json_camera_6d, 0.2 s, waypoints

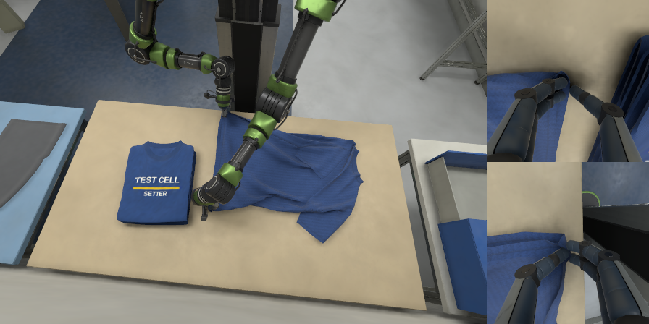R -81 -241 1066, 1 25 97, 10 -96 24, 0, tips 0 -7 144, 12 6 145, -12 7 146. L -144 175 930, 0 40 92, -100 -2 1, 4, tips 0 11 145, 12 -10 147, -12 -10 147. Base. Camera 942, 1 -39 -92
{"right": {"position": [-0.081, -0.241, 1.066], "rotation": [-0.995, -0.098, 0.033, 0.103, -0.964, 0.244], "gripper": 0.000, "thumb": [0.000, -0.007, 0.144], "index": [0.012, 0.006, 0.145], "middle": [-0.012, 0.007, 0.146]}, "left": {"position": [-0.144, 0.175, 0.930], "rotation": [-0.019, 0.918, -0.396, -1.000, -0.017, 0.009], "gripper": 0.004, "thumb": [0.000, 0.011, 0.145], "index": [0.012, -0.010, 0.147], "middle": [-0.012, -0.010, 0.147]}, "base": [0.000, 0.000, 0.000]}

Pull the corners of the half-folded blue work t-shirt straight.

{"right": {"position": [-0.081, -0.245, 1.072], "rotation": [-0.995, -0.099, 0.032, 0.104, -0.965, 0.242], "gripper": 0.000, "thumb": [0.000, 0.001, 0.141], "index": [0.012, 0.002, 0.143], "middle": [-0.012, 0.002, 0.144]}, "left": {"position": [-0.146, 0.176, 0.932], "rotation": [-0.035, 0.918, -0.395, -0.999, -0.032, 0.015], "gripper": 0.005, "thumb": [0.000, 0.011, 0.145], "index": [0.012, -0.010, 0.147], "middle": [-0.012, -0.011, 0.147]}, "base": [0.000, 0.000, 0.000]}
